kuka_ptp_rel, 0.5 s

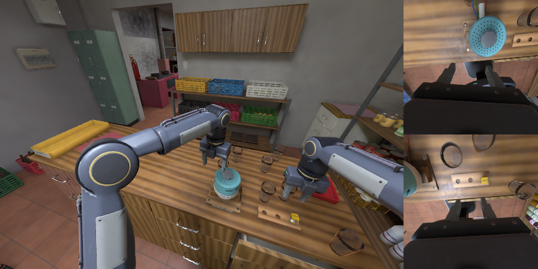R joints -10 6 -11 98 -19 77 15, 400 -288 205, 0 0 -100, -18 -98 0, 46. L joints -27 34 12 69 -22 91 -161, 466 15 256, 0 0 -100, -36 -93 1, 72. Torso joints 511. Base. Camera 61 11 666, 83 11 -54, 13 -99 0

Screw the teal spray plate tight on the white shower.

END
